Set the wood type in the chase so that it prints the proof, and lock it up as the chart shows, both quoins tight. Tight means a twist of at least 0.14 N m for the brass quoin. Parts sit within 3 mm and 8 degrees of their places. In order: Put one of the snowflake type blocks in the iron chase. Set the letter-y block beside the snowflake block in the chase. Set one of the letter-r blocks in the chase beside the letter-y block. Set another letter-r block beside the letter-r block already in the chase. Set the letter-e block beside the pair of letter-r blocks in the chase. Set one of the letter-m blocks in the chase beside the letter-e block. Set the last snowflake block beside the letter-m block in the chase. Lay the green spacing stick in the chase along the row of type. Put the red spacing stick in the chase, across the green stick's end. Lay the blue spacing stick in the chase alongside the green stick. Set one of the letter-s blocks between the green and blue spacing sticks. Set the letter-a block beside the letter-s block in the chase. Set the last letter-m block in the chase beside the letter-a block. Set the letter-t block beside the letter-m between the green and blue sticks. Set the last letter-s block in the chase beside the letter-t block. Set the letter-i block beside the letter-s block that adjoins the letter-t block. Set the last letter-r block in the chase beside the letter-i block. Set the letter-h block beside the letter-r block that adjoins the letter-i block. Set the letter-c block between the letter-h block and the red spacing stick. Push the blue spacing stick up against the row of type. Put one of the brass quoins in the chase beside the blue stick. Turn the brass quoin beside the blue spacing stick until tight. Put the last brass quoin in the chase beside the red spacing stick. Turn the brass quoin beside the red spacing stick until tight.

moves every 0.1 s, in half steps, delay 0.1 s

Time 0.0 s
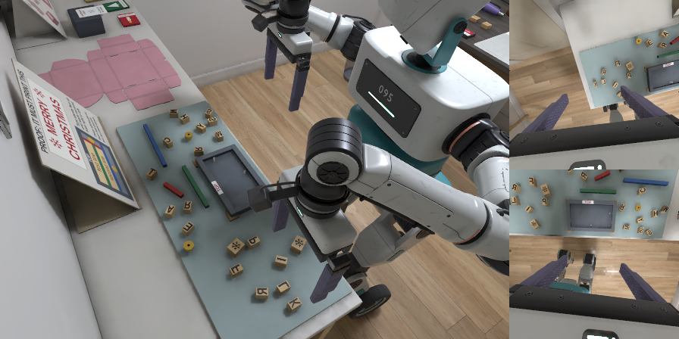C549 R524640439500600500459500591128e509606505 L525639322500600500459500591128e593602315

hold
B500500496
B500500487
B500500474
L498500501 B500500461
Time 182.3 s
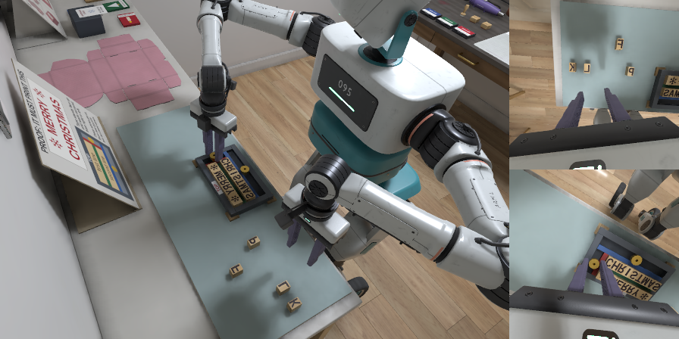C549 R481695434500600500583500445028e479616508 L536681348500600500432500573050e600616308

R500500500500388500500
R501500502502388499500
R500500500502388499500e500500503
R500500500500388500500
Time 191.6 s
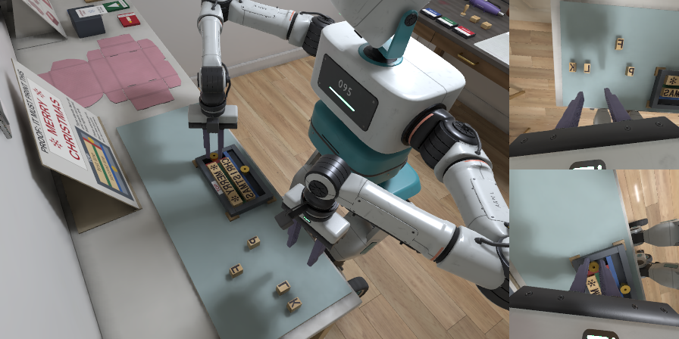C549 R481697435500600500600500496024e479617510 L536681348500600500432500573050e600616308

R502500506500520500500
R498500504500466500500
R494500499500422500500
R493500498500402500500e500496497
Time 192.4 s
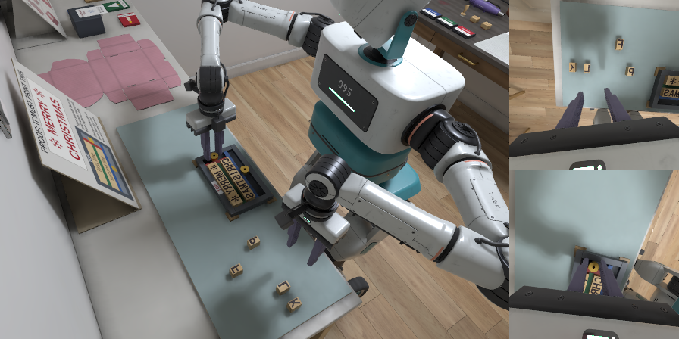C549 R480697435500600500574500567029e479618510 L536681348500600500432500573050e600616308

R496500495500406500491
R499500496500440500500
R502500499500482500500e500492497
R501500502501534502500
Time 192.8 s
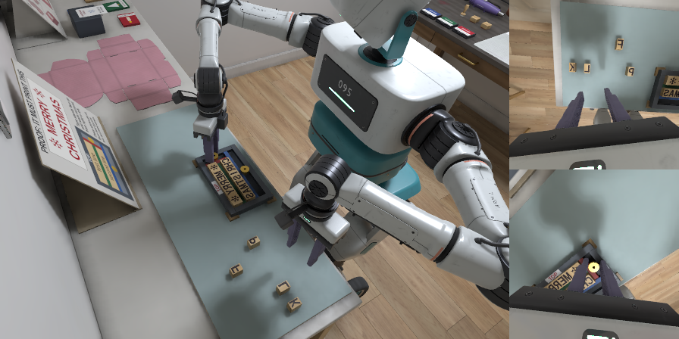C549 R480697434500600500528500596029e479619509 L536681348500600500432500573050e600616308

R501500504500578500500
R504500505500598500500
R504500505500602500500
R504500505500600500500e502492499
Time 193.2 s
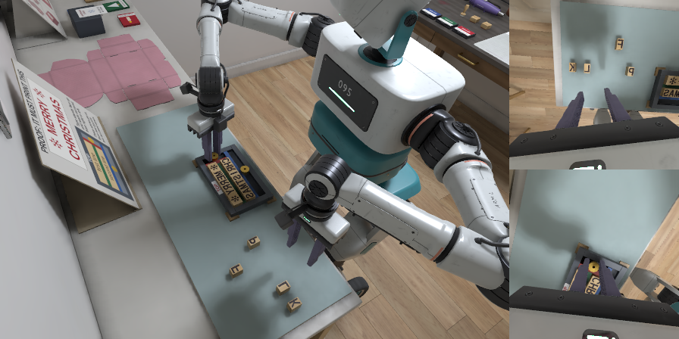C549 R480697435500600500576500565024e479618509 L536681348500600500432500573050e600616308

R505500503500600500500
R504500502500600500500
R506500501500594500514
R505500503500562500505
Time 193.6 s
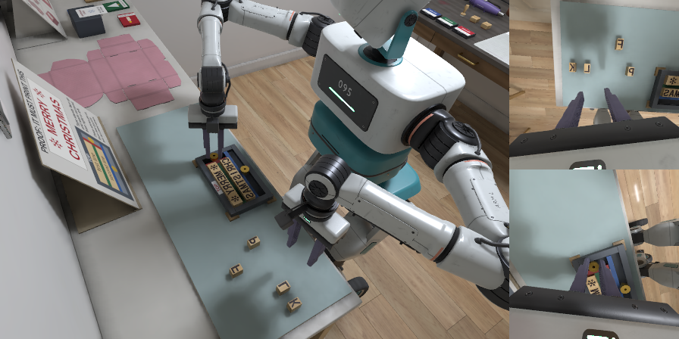C549 R481697435500600500600500504024e479617510 L536681348500600500432500573050e600616308

R502500506500528500500
hold
hold
hold
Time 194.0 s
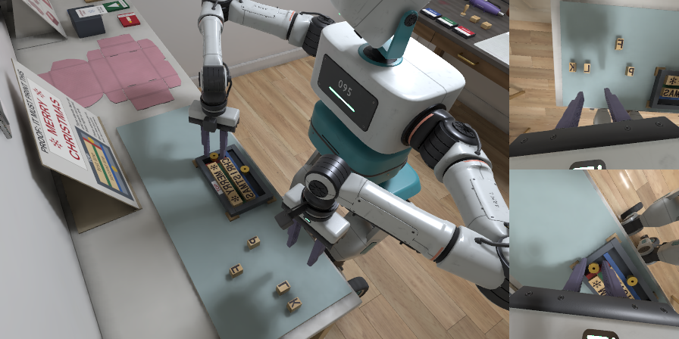C549 R482697436500600500597500475038e479618510 L536681348500600500432500573050e600616308

hold
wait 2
R497500500500458500500
R494500499500414500500e500498497
R493500498500400500500
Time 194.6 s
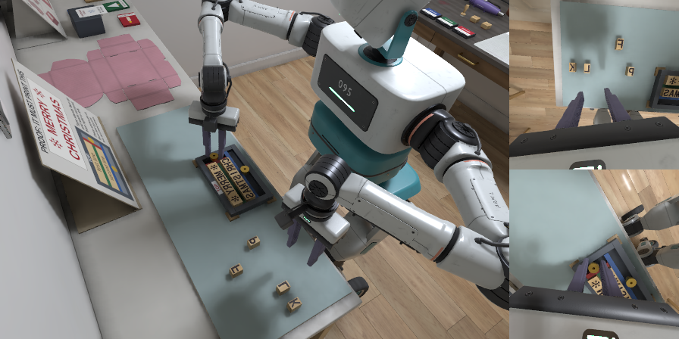C549 R481697436500600500598500479029e479618510 L536681348500600500432500573050e600616308

R493498495500400500500
R495500494500400500500
R496500495500400500500e498500491
R496500495500400500500
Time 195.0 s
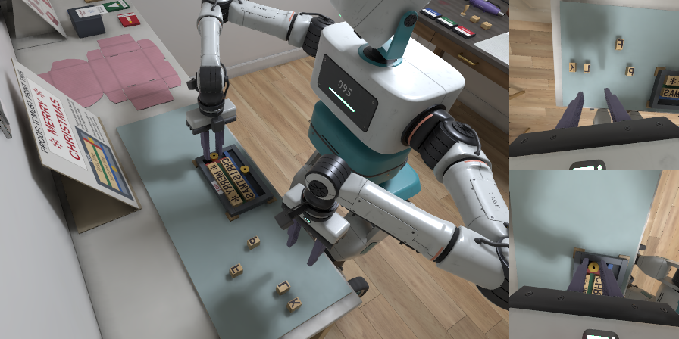C549 R480697435500600500586500552029e479618510 L536681348500600500432500573050e600616308

R498500494500406500491
R500500497500438500500
R500500500500480500500
R501500502500534500500
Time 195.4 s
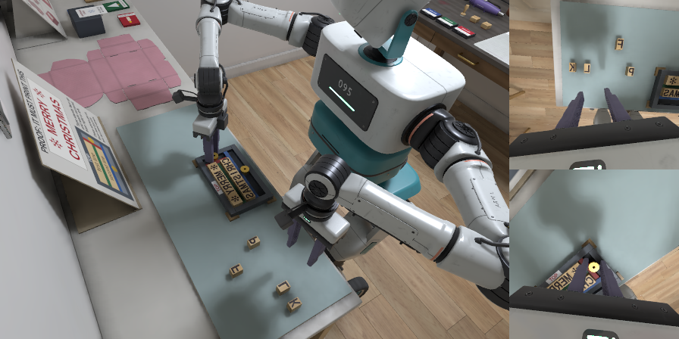C549 R480697434500600500528500596029e479619509 L536681348500600500432500573050e600616308

R501500504500580500500e502494499
R504500505500598500500
R504500505500600500500
R505500503500600500500
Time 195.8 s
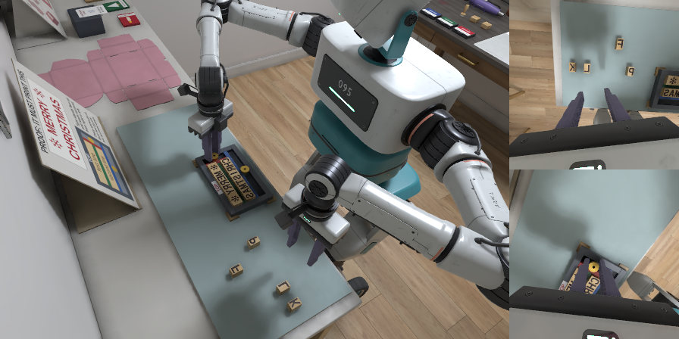C549 R480697435500600500569500572024e479618509 L536681348500600500432500573050e600616308

R504500502500600500500e501492502
R506500501500600500500
R506500501500594500514
R504500502500562500505
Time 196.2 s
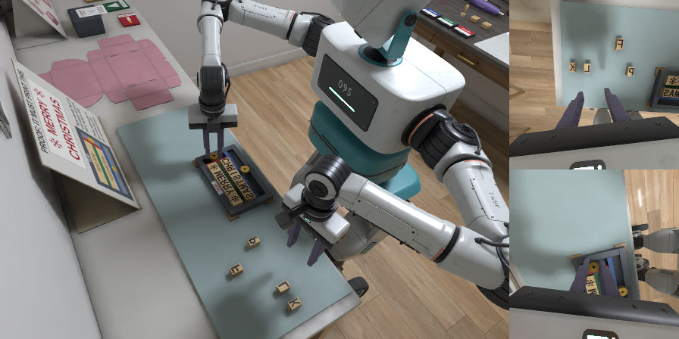C549 R481697435500600500600500504024e479617510 L536681348500600500432500573050e600616308

R502500506500520500500
R498500504500466500500
R494500499500422500500
R493500498500402500500e499498493
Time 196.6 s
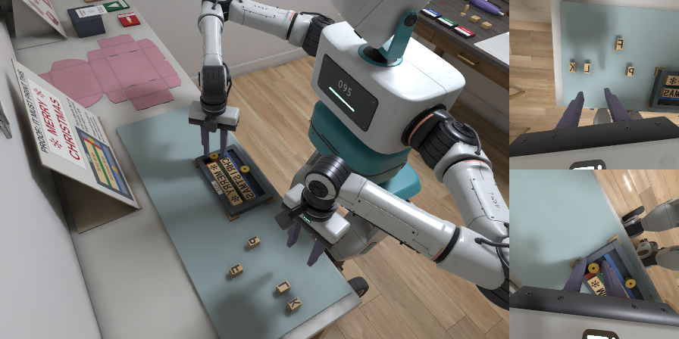C549 R482697436500600500598500482038e479618510 L536681348500600500432500573050e600616308

R495500497500398500500
R496500495500400500500
R496502495500400500500
R495500494500400500500
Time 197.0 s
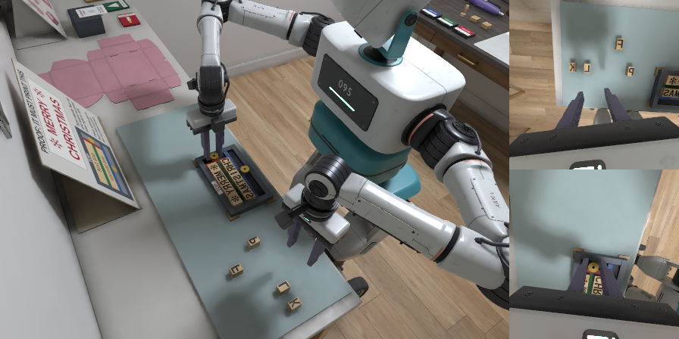C549 R480697435500600500585500552029e479618510 L536681348500600500432500573050e600616308

R496498495500406500491e499498496
R500500497500438500500
R500500500500480500500
R501500502500534500500
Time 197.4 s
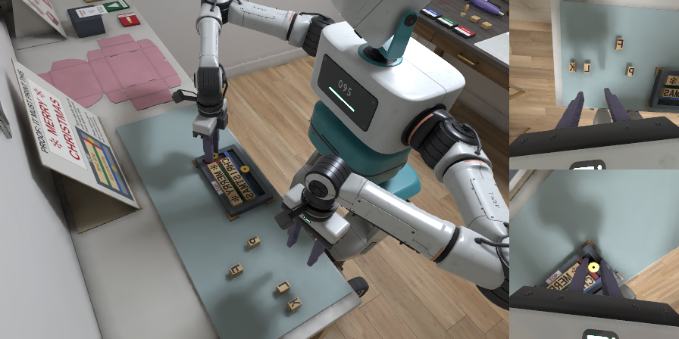C549 R480697434500600500528500596029e479618509 L536681348500600500432500573050e600616308

R501500504500580500500
R504500505500598500500
R504500505500600500500e502492499
R505500503500600500500
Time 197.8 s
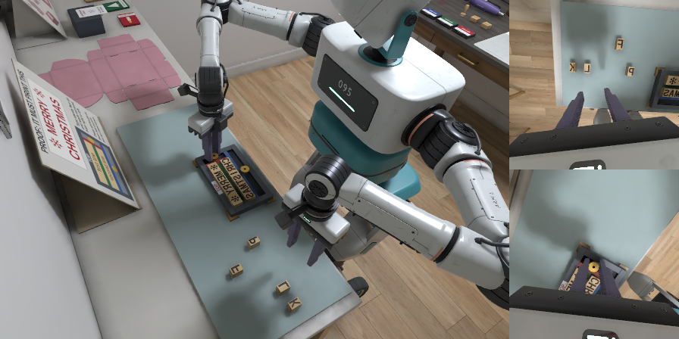C549 R480697435500600499569500572024e479619510 L536681348500600500432500573050e600616308

R504500502500600500500
R504500502502600499500
R506500501500594500514
R505500503500562500505e502492499
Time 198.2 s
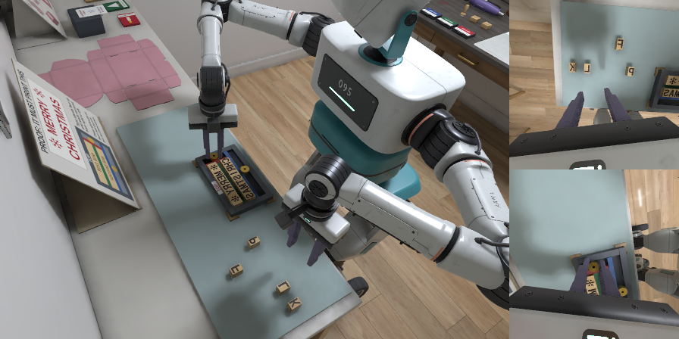C549 R481697435500600500600500505024e479618510 L536681348500600500432500573050e600616308

R502500506500520500500
R499500506502466499500
R495500504502422499500
R492498496500402500500
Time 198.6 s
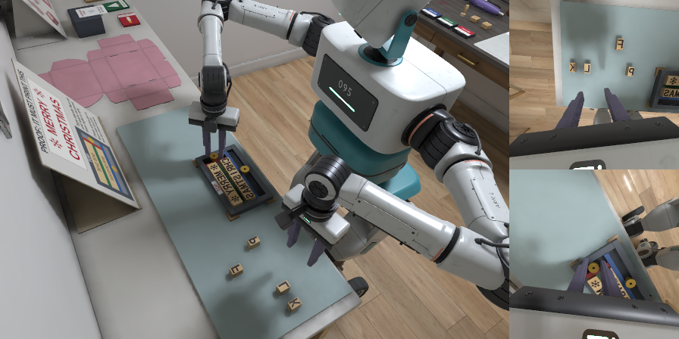C549 R481697436500600500599500489029e479617510 L536681348500600500432500573050e600616308

R493500495500398500500
R496500495500400500500e499500496
R496500495500400500500
R496500495500400500500
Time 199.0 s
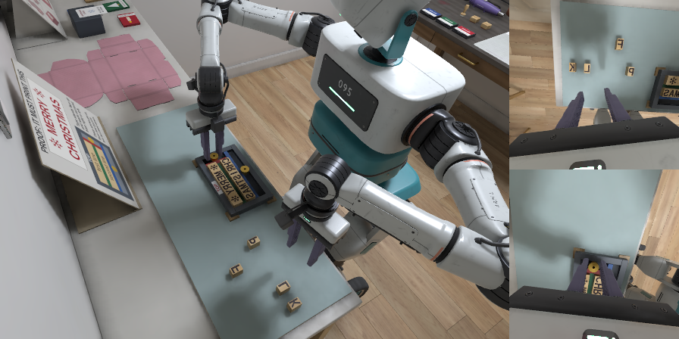C549 R480697435500600500580500560029e479618510 L536681348500600500432500573050e600616308

R496500495500406500491
R498500497500438500500
R502500499500480500500
R501500502500534500500e501492502
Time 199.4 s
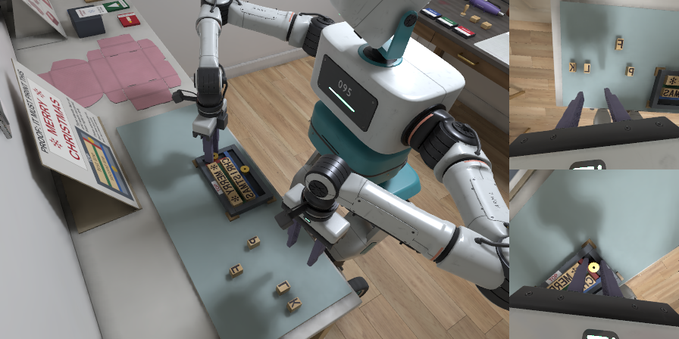C549 R479697434500600500528500596029e479619509 L536681348500600500432500573050e600616308

R502500503500578500500
R504500505500598500500
R504500505500602500500
R505500503500602500500e501492502
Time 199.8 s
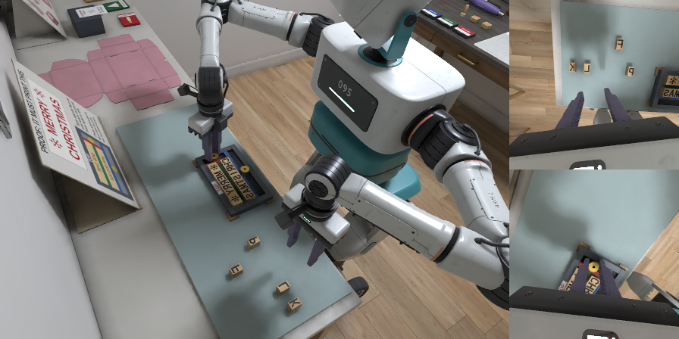C549 R480697435500600500561500579024e479618509 L536681348500600500432500573050e600616308

R504500502500600500500
R506500501500600500500
R506500501500594500515
R504500502500562500505
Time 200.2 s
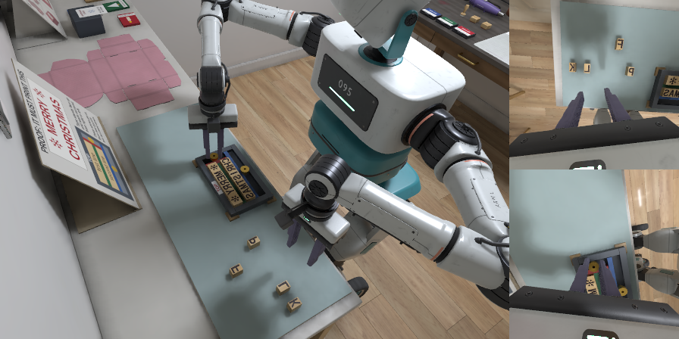C549 R481697435500600500599500514024e479617510 L536681348500600500432500573050e600616308

R502500506500520500500
R499500506500466500500
R495500504502420499500e500496497
R493498498500402500500
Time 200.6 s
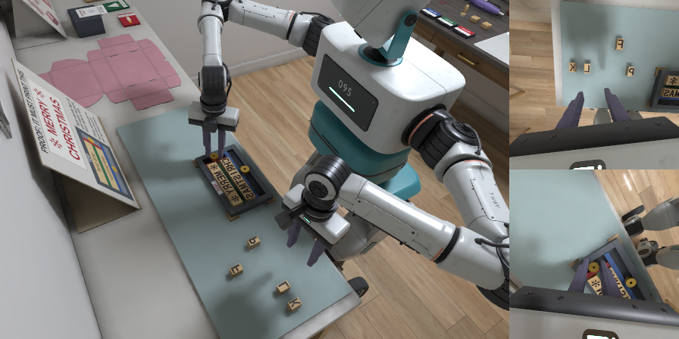C549 R481697436500600499599500488029e479618511 L536681348500600500432500573050e600616308

R493500495500398500500
R495500497501398502500
R496500495501400502500
R498500494500400500500e499496496
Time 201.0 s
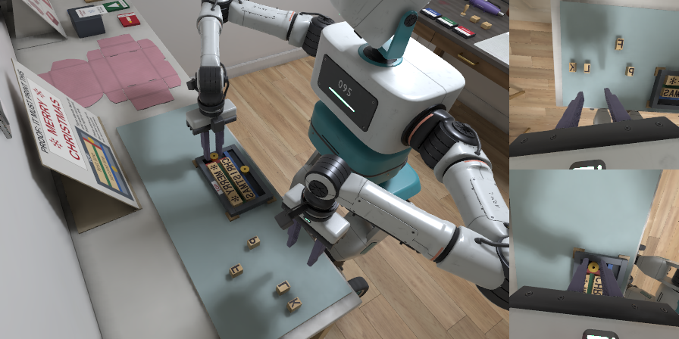C549 R480697435500600500580500560029e479618510 L536681348500600500432500573050e600616308

R498500494500406500491
R498500497500438500500
R499500498500474500500
R500500500500492500500
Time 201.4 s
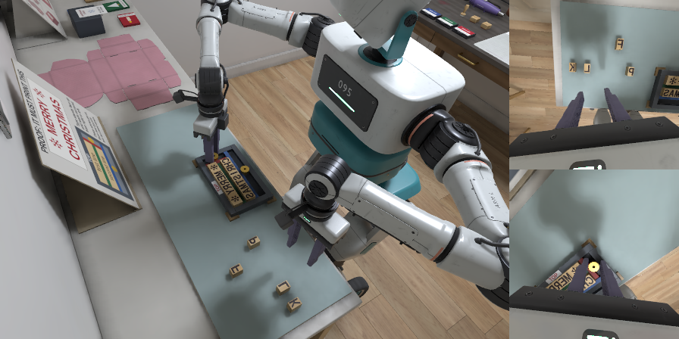C549 R480697434500600500528500596029e479618509 L536681348500600500432500573050e600616308

hold
hold
hold
hold
R501500502500544500500
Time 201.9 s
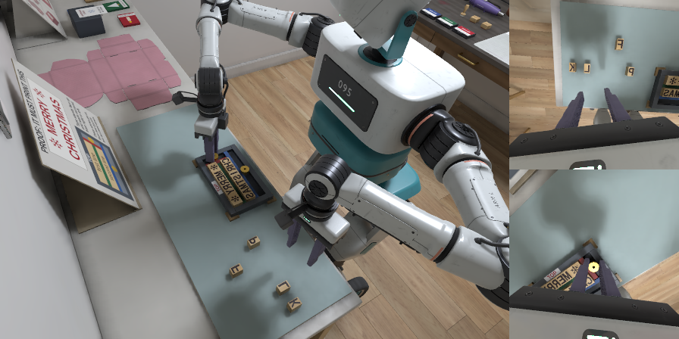C549 R480697434500600500524500597024e479618509 L536681348500600500432500573050e600616308

R501500504500586500500
R504500505500600500500
R504500505500600500500e501496502
R505500503500600500500
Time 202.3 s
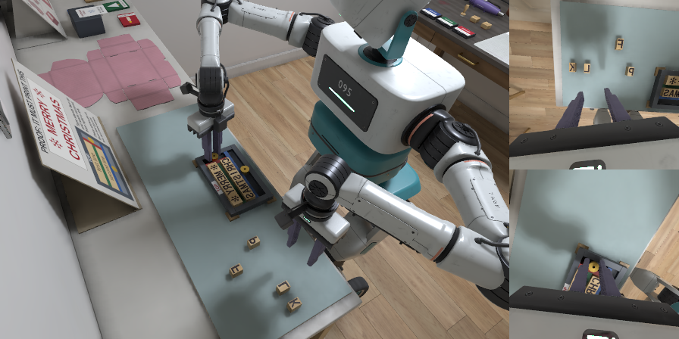C549 R480697435500600500576500565024e479619509 L536681348500600500432500573050e600616308

R504500502500600500500
R506500501500600500500e501490502
R506500501500594500515
R504498502500562500505
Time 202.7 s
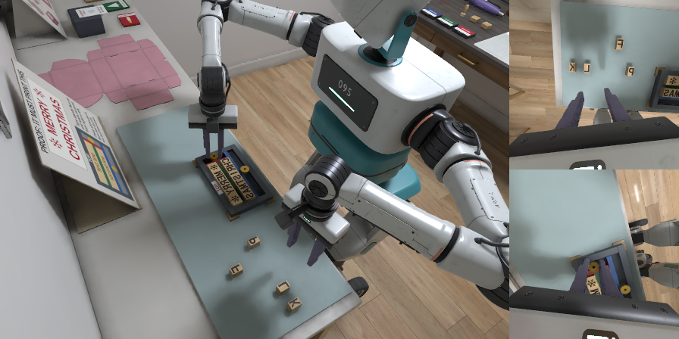C549 R481697435500600500600500496024e479617510 L536681348500600500432500573050e600616308

R502498506500520500500
R498498504500466500500
R494500499500422500500
R493502498500402500500
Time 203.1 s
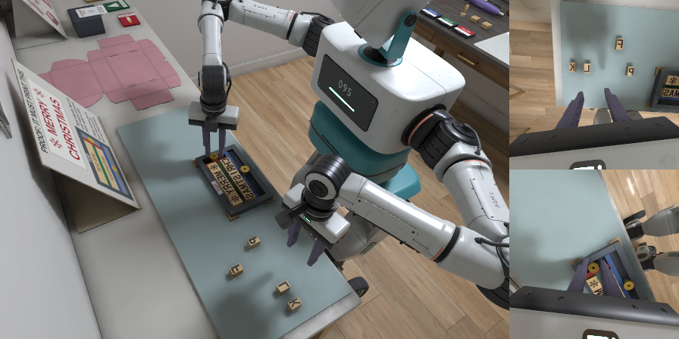C549 R481697436500600500600500497029e479617510 L536681348500600500432500573050e600616308

R495500497500400500500e499500496
R496500495500400500500
R495500494500400500500
R496502495500400500500
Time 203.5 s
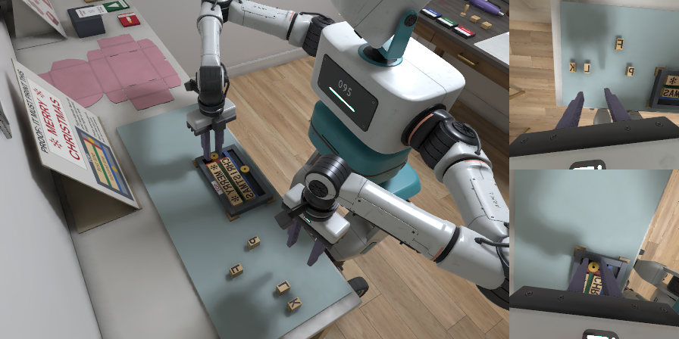C549 R480697435500600500574500567029e479618510 L536681348500600500432500573050e600616308

R496500495500406500488
R499500496500438500500e499496496
hold
R501500502500526500500
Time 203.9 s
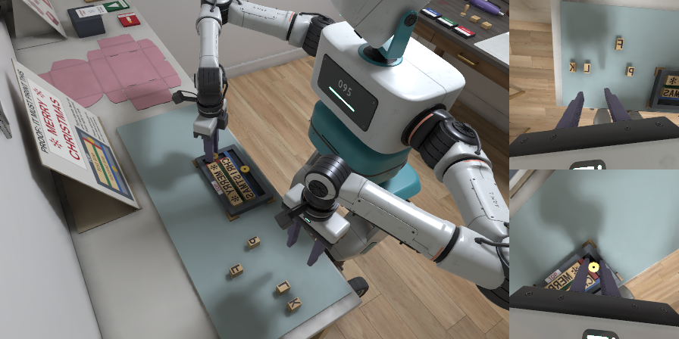C549 R480697434500600500527500596024e479619509 L536681348500600500432500573050e600616308

R501500504500564500500
R502500503500578500492
R502500503500576500500
R501500502500550500500
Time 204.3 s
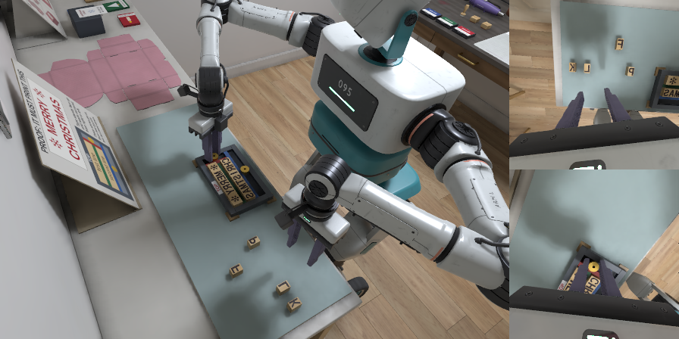C549 R480697435500600500565500576025e479619509 L536681348500600500432500573050e600616308

hold
hold
hold
R501500502500532500500
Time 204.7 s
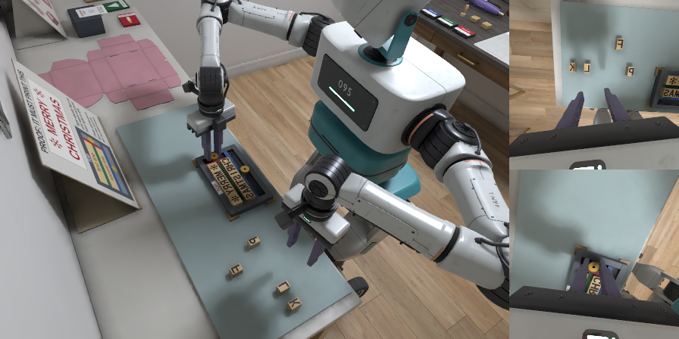C549 R480697435500600500576500565025e479619509 L536681348500600500432500573050e600616308

R502500503500564500500e502492499
R504500502500574500500
R504500502500566500500
R503500500500542500500
